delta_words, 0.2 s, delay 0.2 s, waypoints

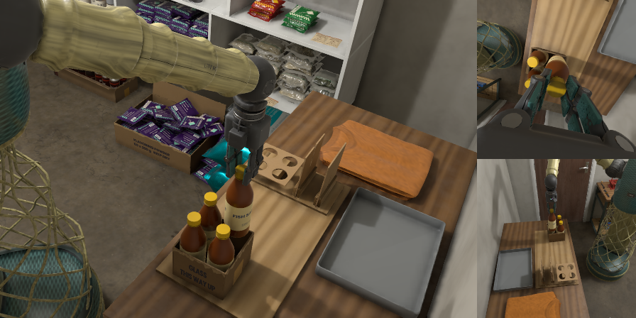R 69 700 772, 1 100 0, 86 0 -51, 29. Camera 1051, 6 66 75, 100 -9 0

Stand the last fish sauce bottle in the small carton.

R down 40 tipaway 0 close 29
